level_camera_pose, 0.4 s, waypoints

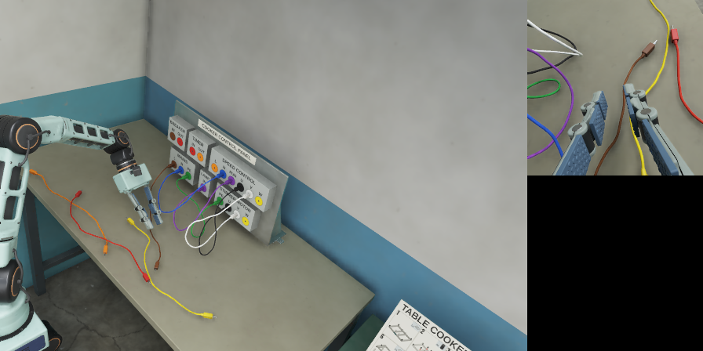R -164 999 1074, 55 71 -44, -62 0 -78, 26. Base. Camera 1072, 12 57 81, 98 -20 0
R459750519555571456438500422026 B500500500

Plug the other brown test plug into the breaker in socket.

R467743495527570435408500461032
